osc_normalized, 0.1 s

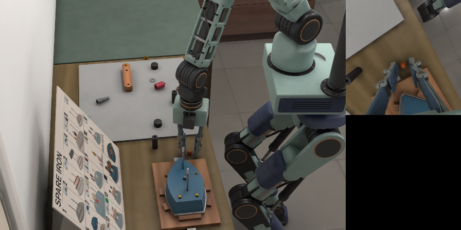R 353 243 805, 0 0 -100, -99 17 0, 27. Base. Camera 419 1418 1988, -1 -75 -66, -100 1 1

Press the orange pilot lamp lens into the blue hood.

[0.001, 0.000, -0.003, 0.000, 0.000, 0.000, 0.61, 0.000, 0.000, 0.000]
